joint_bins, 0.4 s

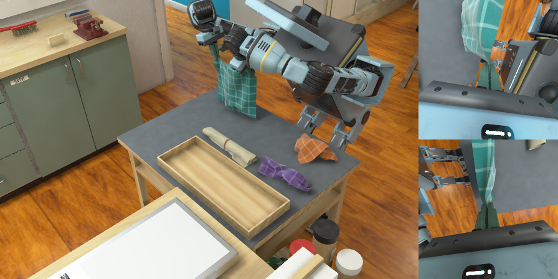R joints 147 63 -74 111 128 -110 -29, 391 -287 1077, -8 24 -97, 100 0 -8, 3. L joints 146 0 -80 69 -40 105 -6, 395 -74 1088, -49 -13 -86, -87 0 49, 2. Torso joints 308. Base. Camera 1425 945 1890, -48 -62 -62, -76 65 -6

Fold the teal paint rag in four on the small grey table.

118 114 123 111 107 126 116 12 128 121 121 110 106 132 106 10 128 128 128 128
